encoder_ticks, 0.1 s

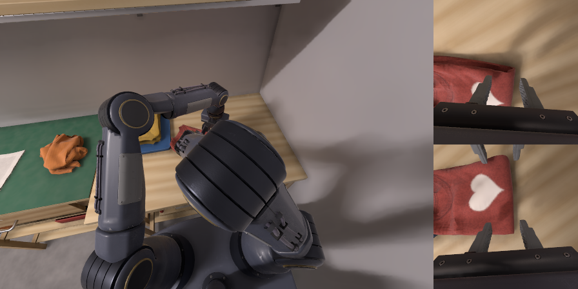R joints -77 51 -46 113 -9 28 77, 420 -7 863, 41 -16 -90, -49 -87 -7, 49. L joints -23 61 18 67 -40 67 24, 538 -74 862, 9 2 -100, -48 -87 -6, 49. Torso joints 448. Base. Head -9 54. Camera 45 -11 1451, 57 -9 -81, -15 -99 0
1169,2624,1522,3339,1947,2364,2925,49,1785,2742,2257,2811,1588,2816,2321,49,448,0,0,2048,1951,2668

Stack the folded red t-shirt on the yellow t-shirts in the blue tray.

1170,2626,1523,3341,1947,2360,2925,49,1784,2744,2257,2811,1588,2814,2322,49,448,0,0,2048,1949,2666
